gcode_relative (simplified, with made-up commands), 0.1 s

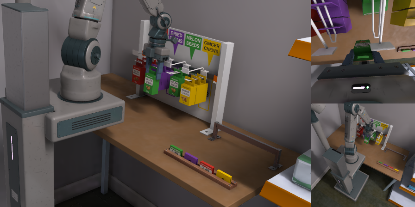R 395 -26 210, -7 0 -100, -1 -100 0, 53. Base. Camera -724 -1176 707, 66 66 -36, 73 -68 8

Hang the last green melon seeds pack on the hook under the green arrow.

G91 G1 X6.2 Y-7.8 Z-2.0 A0.0 B0.0 C0.0 S51.9
